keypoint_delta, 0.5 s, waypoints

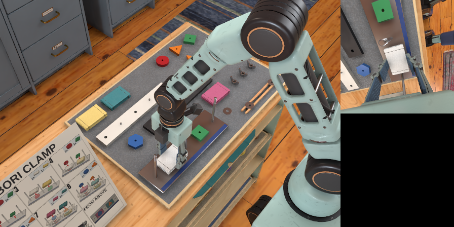R 7 1005 630, 0 100 0, 75 0 -66, 55. Base. Camera 1064, 0 79 62, 100 0 0

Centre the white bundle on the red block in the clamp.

R500501500489500510512500490
